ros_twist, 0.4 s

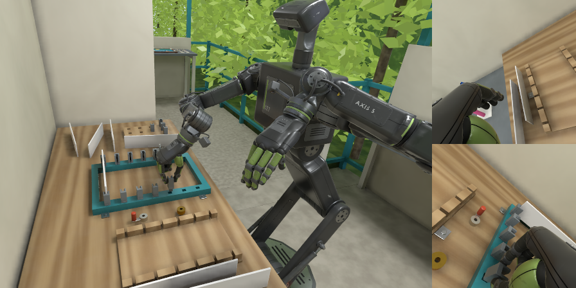R 495 25 918, -1 -1 -100, 100 0 -1, 6, tips 16 30 124, 16 59 126, 6 45 64, -10 42 58, -22 42 52. L 349 339 1106, -1 0 -100, -97 -25 1, 96, tips 15 12 123, 21 -106 124, 4 -106 125, -13 -107 122, -28 -104 102. Base. Camera 687 793 1434, -38 -82 -43, -92 39 7

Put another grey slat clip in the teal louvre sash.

right_twist: {linear: {x: 0.002, y: -0.005, z: -0.009}, angular: {x: 0.00, y: -0.01, z: 0.00}}
right_gripper: {position: 0.000}
right_thumb: {thumb_x: 0.000, thumb_y: 0.000, thumb_z: 0.000}
right_index: {index_x: 0.000, index_y: 0.000, index_z: 0.000}
right_middle: {middle_x: 0.000, middle_y: 0.000, middle_z: 0.000}
right_ring: {ring_x: 0.000, ring_y: 0.000, ring_z: 0.000}
right_little: {little_x: 0.000, little_y: 0.000, little_z: 0.000}
left_twist: {linear: {x: 0.000, y: 0.000, z: 0.000}, angular: {x: 0.00, y: 0.00, z: 0.00}}
left_gripper: {position: 0.096}
left_thumb: {thumb_x: 0.000, thumb_y: 0.000, thumb_z: 0.000}
left_index: {index_x: 0.000, index_y: 0.000, index_z: 0.000}
left_middle: {middle_x: 0.000, middle_y: 0.000, middle_z: 0.000}
left_ring: {ring_x: 0.000, ring_y: 0.000, ring_z: 0.000}
left_little: {little_x: 0.000, little_y: 0.000, little_z: 0.000}
cmd_vel: {linear: {x: 0.000, y: 0.000}, angular: {z: 0.000}}
